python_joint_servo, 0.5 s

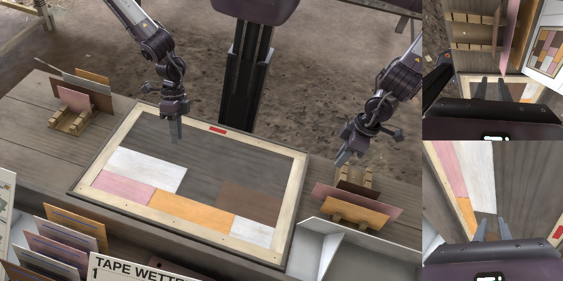R joints 86 42 -122 114 -33 -29 56, 447 -87 99, 36 26 -90, -93 1 -37, 24. L joints 43 87 -62 110 -65 -1 20, 384 384 146, 8 -17 -98, 100 -1 9, 24. Torso joints 860. Base. Camera 1226 204 979, -67 -16 -73, -32 94 9
right.servo_j([1.494, 0.733, -2.124, 1.984, -0.581, -0.503, 0.971])
right.gripper.move(0.024)
left.servo_j([0.759, 1.522, -1.085, 1.922, -1.131, -0.013, 0.342])
left.gripper.move(0.024)
torso.move(0.860)
base.move(0.000, 0.000, 0.000)

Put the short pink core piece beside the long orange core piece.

right.servo_j([1.594, 1.146, -2.151, 2.066, -0.685, -0.246, 0.735])
left.servo_j([0.760, 1.522, -1.085, 1.921, -1.133, -0.012, 0.342])
torso.move(0.859)
